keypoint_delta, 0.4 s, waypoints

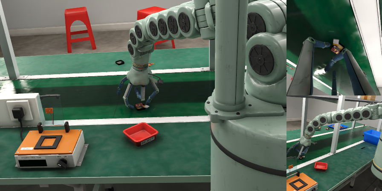R -76 694 1301, -11 95 31, -99 -11 -4, 97, tips 0 -32 191, -34 11 139, 19 26 192, -59 81 192, -95 -31 192. Camera 707, -4 45 89, 100 8 0

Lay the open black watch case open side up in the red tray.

R500498500496500500505500500t500504500i500500500m497496500r500500500l500500500
